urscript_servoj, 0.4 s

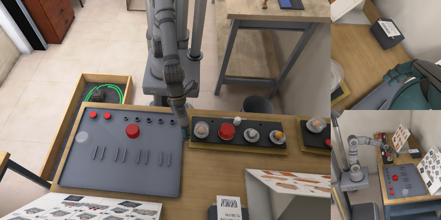R joints -11 -1 2 118 6 26 -8, 470 117 1000, 0 1 -100, 96 29 0, 68, tips 13 -1 104, 20 80 105, 6 80 105. Torso joints 514. Base. Camera 871 110 1735, -55 -8 -83, -10 99 -3
servoj([-0.1889, -0.0224, 0.0387, 2.0610, 0.0995, 0.4591, -0.1369])
rq_move(39)
set_thumb([0.013, -0.001, 0.104])
set_index([0.020, 0.080, 0.105])
set_middle([0.006, 0.080, 0.105])
set_torso([0.514])
set_base([0.000, 0.000, 0.0000])

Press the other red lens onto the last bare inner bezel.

servoj([-0.0282, -0.0290, -0.1717, 2.0658, 0.4747, 0.5623, -0.7570])
set_base([0.000, 0.000, 0.0003])
